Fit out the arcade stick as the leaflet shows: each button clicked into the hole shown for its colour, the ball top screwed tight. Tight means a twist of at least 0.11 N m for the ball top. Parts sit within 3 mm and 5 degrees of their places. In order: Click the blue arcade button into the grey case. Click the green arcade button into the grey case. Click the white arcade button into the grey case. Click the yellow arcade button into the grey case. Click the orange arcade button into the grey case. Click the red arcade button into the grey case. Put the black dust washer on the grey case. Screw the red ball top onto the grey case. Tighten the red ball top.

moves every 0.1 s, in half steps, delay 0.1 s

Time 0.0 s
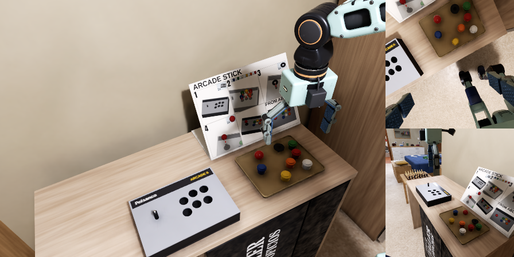C542 R553622374500600500598500517138e610520314

hold
B502503500
B505510500
B510518500
B513524500
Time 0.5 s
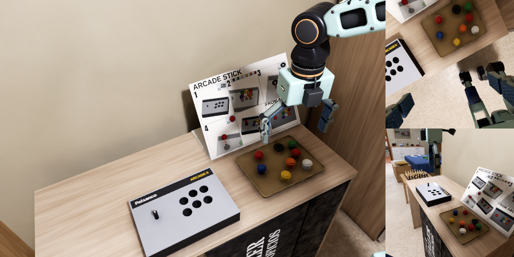C542 R551622375499600500598501517138e608520315

B514526500
B513523500
B509516500
hold
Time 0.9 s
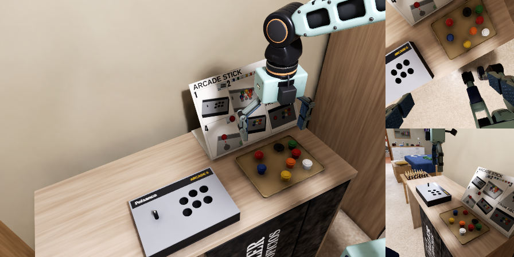C542 R538622379500600500598500517138e595520319

hold
hold
hold
hold
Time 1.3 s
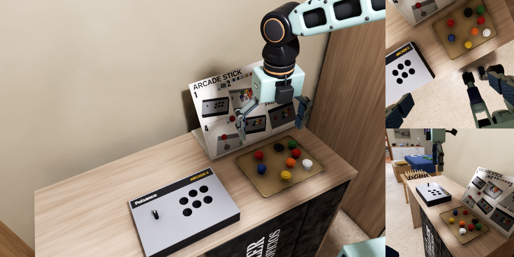C542 R539622379500600500598500517138e595520319

hold
R508516509500498500500
R519536521500494500500
R531556532499492498500
R536568539500490500500
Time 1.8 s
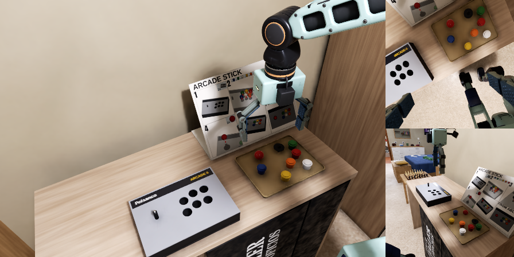C542 R541627382500600500598500520138e594521323

R541574542500488500500
R544578543500488500500
R542578544500488500500
R542578544503488501500
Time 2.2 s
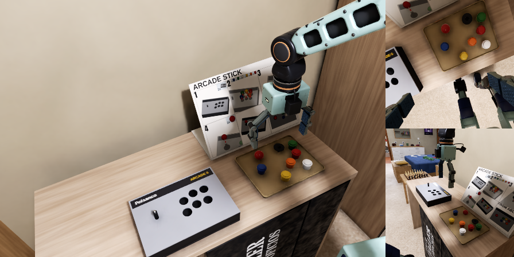C542 R550644391500600499596500529138e590525333

R541574542503488501500
R537568540500490500500
R528552531500492500500
R518534519
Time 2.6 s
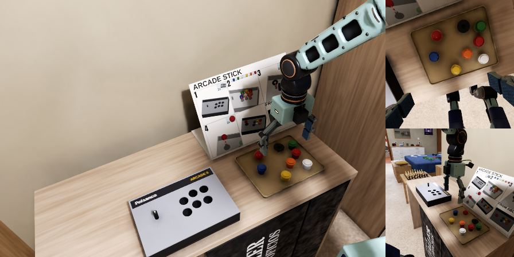C542 R558659400500600499593500537138e588530345

R508514509503498501500
R502504503
hold
hold
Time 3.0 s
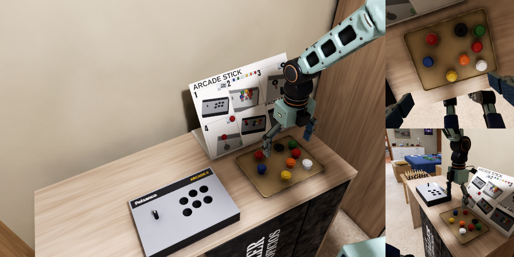C542 R560662402500600500592500538138e588531346

R485510506500496500474
R466520511500490500460
R448534516500484500460
R437542518500482500460
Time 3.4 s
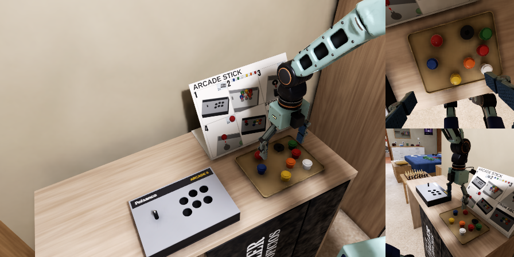C542 R553666404500600500590500544118e585534350

R442548518500484500460
R454550514502486499460
R474544508503492501460
R488536503501498502460
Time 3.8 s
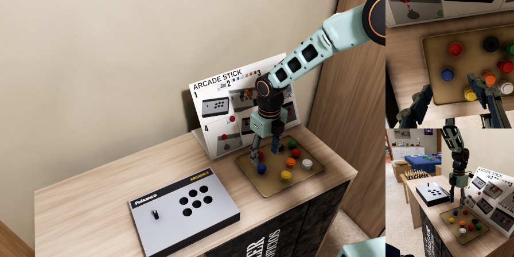C542 R543677407501600500585499553060e577543358

R498518501501500502469
hold
hold
R500500500
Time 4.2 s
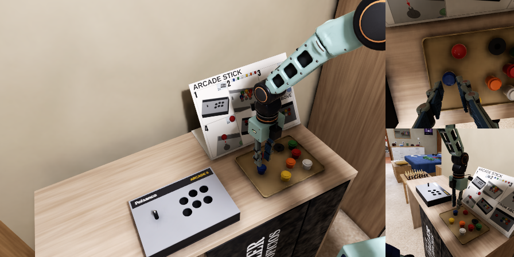C542 R543679407500600500585500553029e576544359

hold
hold
R500516500
R500532500
R499538498
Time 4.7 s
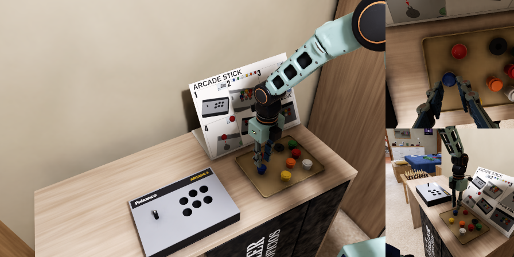C542 R543683407500600500585500553029e575546360

R499532498
R500518500
hold
R500504500500500500490
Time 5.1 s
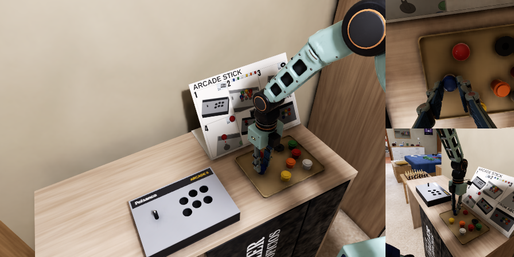C542 R543687407500600500585500553029e574548362

R500504500500500500490
R500504500500500500490
R500504500500500500490
hold
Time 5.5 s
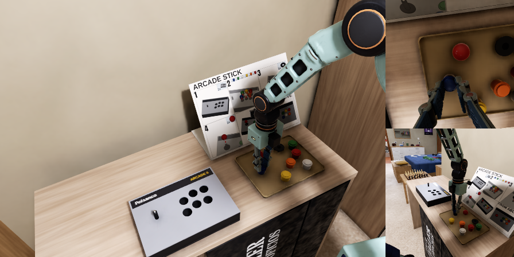C542 R543687407500600500585500553024e574548362

hold
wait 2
R500480500
R497456499
R491430494
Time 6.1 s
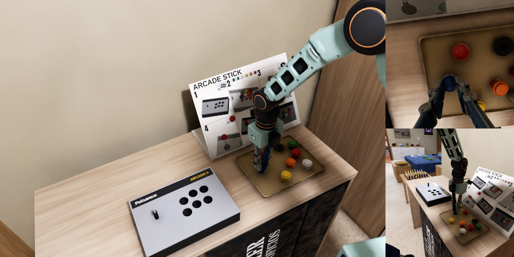C542 R543682407500600500585500553024e575545360

R478418486498498501500
R459428472498490501500
R441448463499482498500
R424472452499478498500
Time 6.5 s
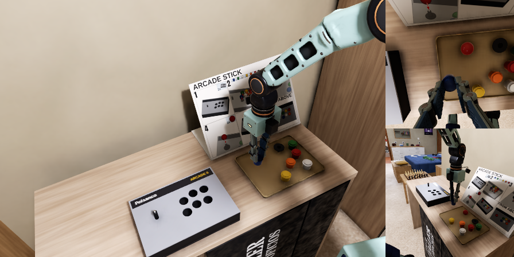C542 R535667401500600500581500559024e576538351

R418488447500478500500
R414498445500478500500
R413500443500478500500
R414500445500478500500
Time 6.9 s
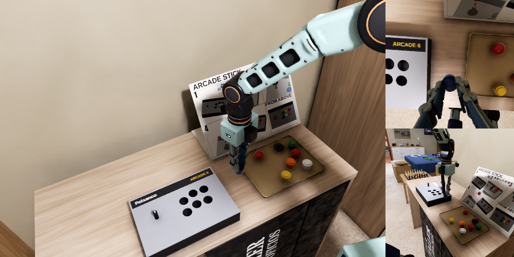C542 R516666389501600500570500572024e569540347

R413500443499478503500
R411500444499478503500
R413500443500478500500
R413502443500476500500
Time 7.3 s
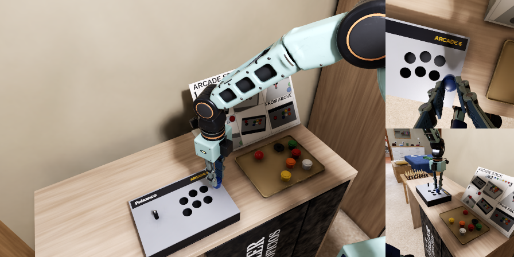C542 R497665377500600500557500582024e560544344

R417502445501478502500
R427504453499480503500
R443510462498484501500
R463522477500490500500
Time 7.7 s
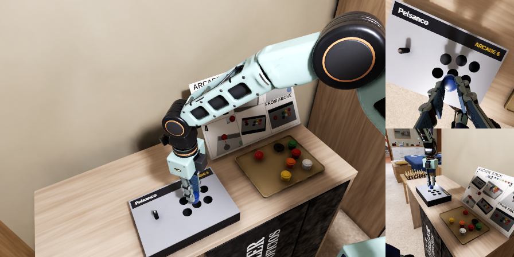C542 R482667366500600500544500590024e551549341

R482528488
R495520496
hold
hold
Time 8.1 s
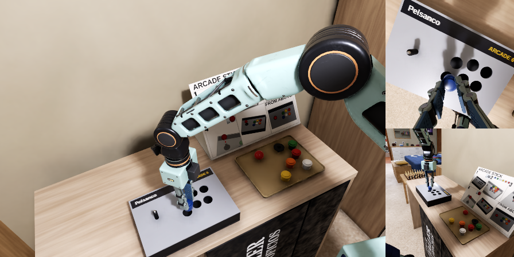C542 R479671365500600500542500591024e548552341

hold
R494510494
R492522491
R493528493
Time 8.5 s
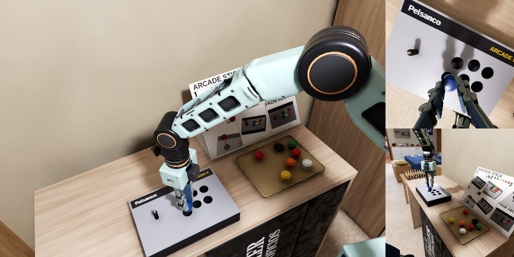C542 R478673363500600500542500591024e547553341

R496526498
R500528500
R500526500
R500522500
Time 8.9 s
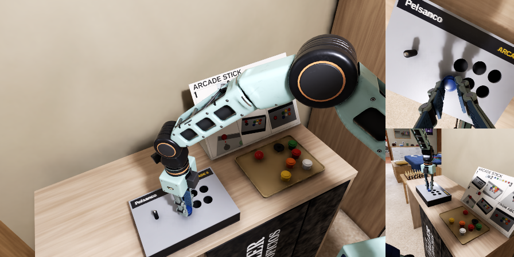C542 R478679363500600500542500591024e545556342

R500516500
R500516500
R500518500
R500520500
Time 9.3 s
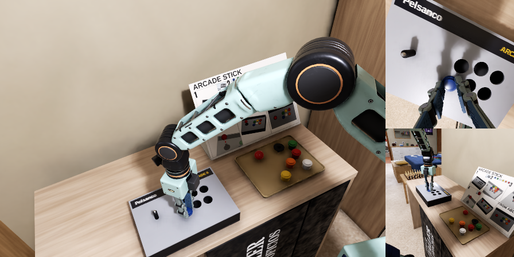C542 R478680363500600500542500591024e544557342

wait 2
R500508500
R500498500
R500496500
hold
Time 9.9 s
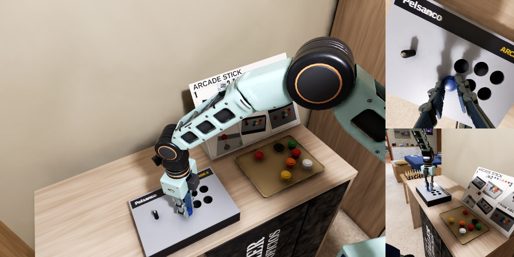C542 R478680363500600500542500591024e545557342

hold
R500496500500500500510
R500496500500500500506
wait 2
R501490502
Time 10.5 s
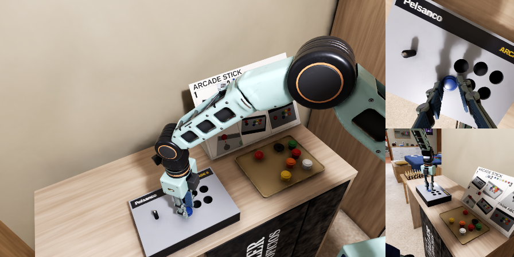C542 R478679363500600500542500591030e545556342

R505468504
R517460510500504500500
R536470524500510500500
R556484540500516500500
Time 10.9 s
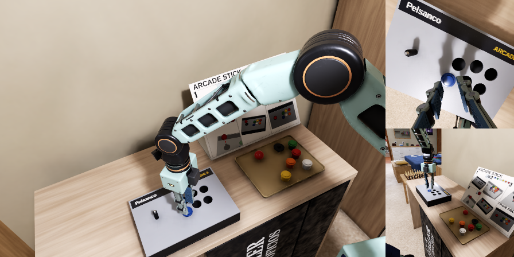C542 R479674364500600500543500590030e547553341

R574494552500520500500
R585498558499522498500
R589500563499522498500
R589500563500522500500
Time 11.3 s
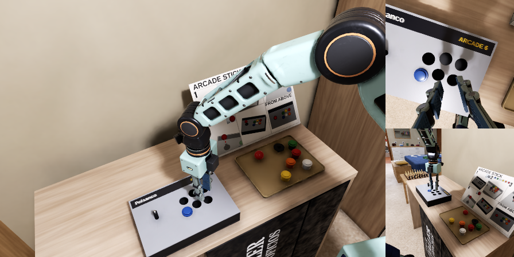C542 R497672376500600500557500582030e558546346

R587500562500524500500
R590500562500524500500
R590500562499522498500
R587500562499522498500
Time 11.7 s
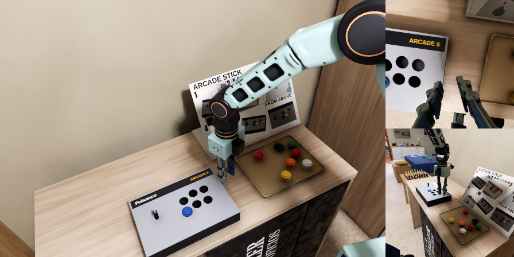C542 R516672390499600500571500571030e568542351

R589500563502524499500
R587500562502524499500
R589500560500522500500
R587500562500522500500
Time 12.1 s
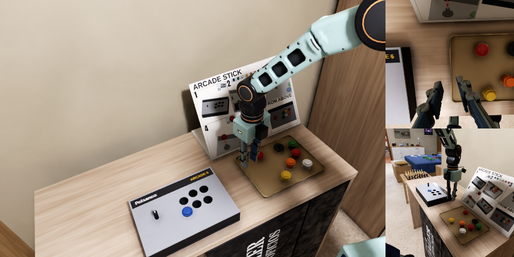C542 R535672404500600500582500557030e577541355

R590500565499524498500
R587500562499522498500
R587502562500522500500
R587500562502522499500
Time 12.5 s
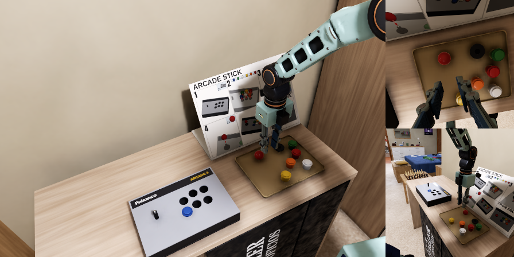C542 R554672418500600499590500543030e585542361

R587500562502524499500
R579506556502522499500
R565518546500518500500
R543530531500512500500
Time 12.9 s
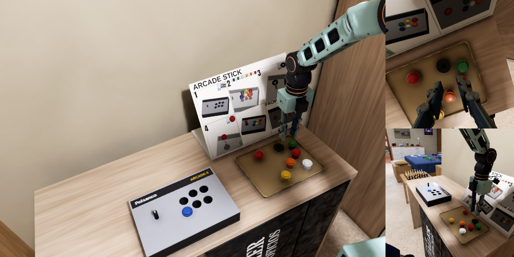C542 R571672429500600500596500528030e590545366

R526538516
R509530506
R501514502
R500504500
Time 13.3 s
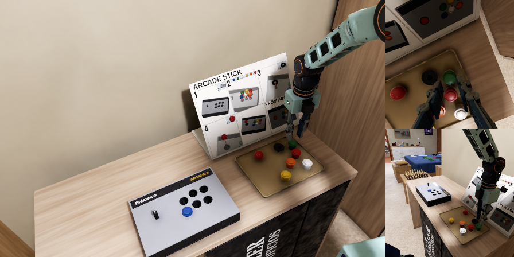C542 R577679434500600499597500523030e592550371

hold
hold
R500514500
R500530500
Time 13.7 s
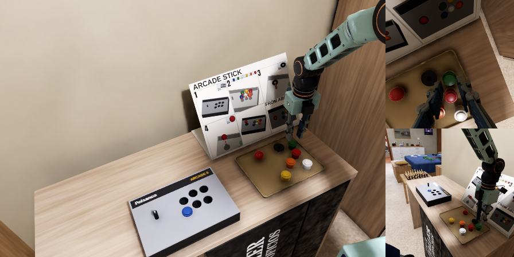C542 R577680434500600500597500523030e592550371

R500538500
R500532500
R500518500
hold
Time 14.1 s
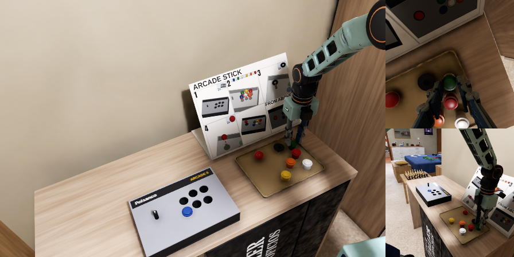C542 R577686434500600500597500523030e591554374

R500504500500500500490
R500504500500500500490
R500504500500500500490
hold
hold
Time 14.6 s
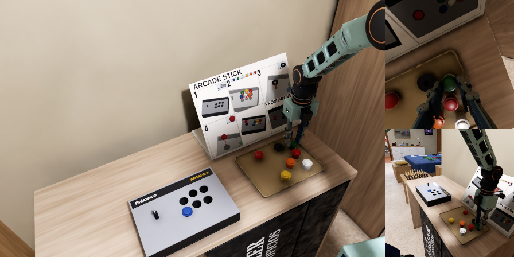C542 R577687434500600500597500523029e591554374

R500504500500500500490
hold
hold
hold
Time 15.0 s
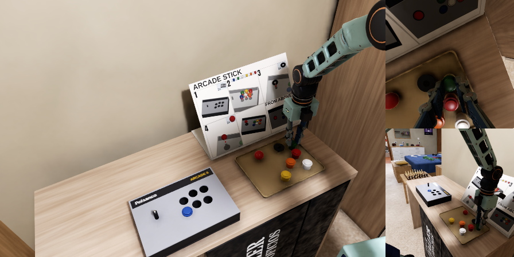C542 R577687434500600500597500523024e591554374

hold
R500480500
R499452498
R487424492
R473414485
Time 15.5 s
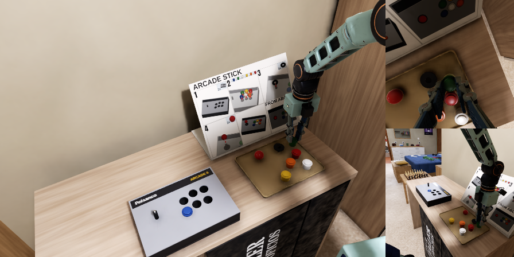C542 R576677433499600500597501523024e592548370

R449428471499490498500
R432452459499480498500
R416476451499478498500
R408492446500478500500
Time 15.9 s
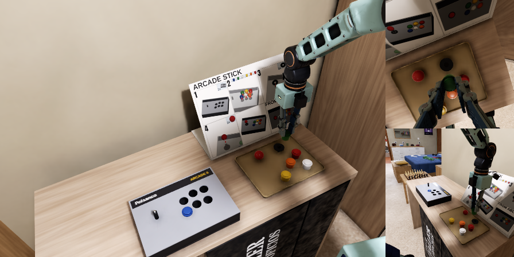C542 R562666425500600501594500534024e587541361

R405500446498478501500
R405500446498478501500
R405500446498478501500
R405500446500478500500
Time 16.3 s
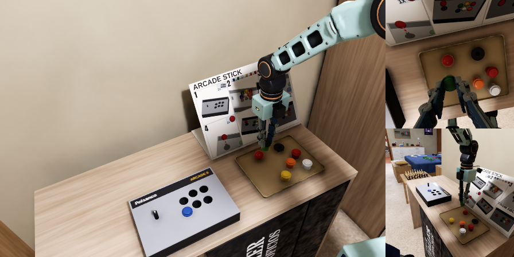C542 R542666413500600500587500549024e580540356

R404500444500480500500
R404500444500480500500
R408500446501478502500
R407500445499478503500
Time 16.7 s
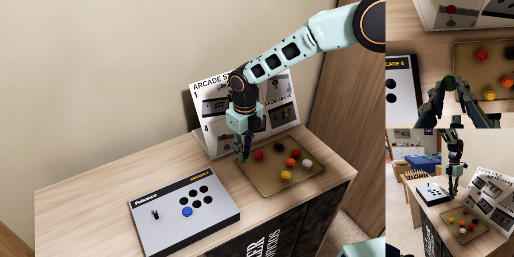C542 R523666402501600500579499561024e573541353

R404500444498480501500
R405500446500480500500
R407502445501478502500
R407500445501478502500
